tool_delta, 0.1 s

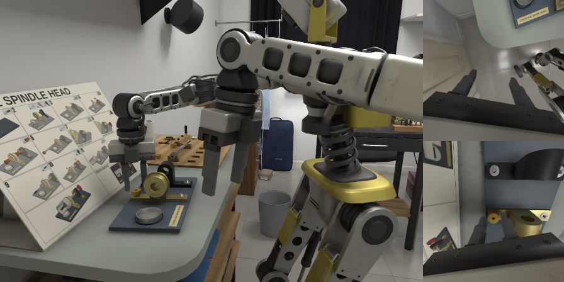R -205 317 746, 0 100 0, 99 1 16, 32. L 16 199 478, -15 99 -1, 59 10 80, 72. Base. Camera 1229, -1 26 97, 100 2 0

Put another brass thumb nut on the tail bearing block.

R514503463500500502510 L500500500 B500500500
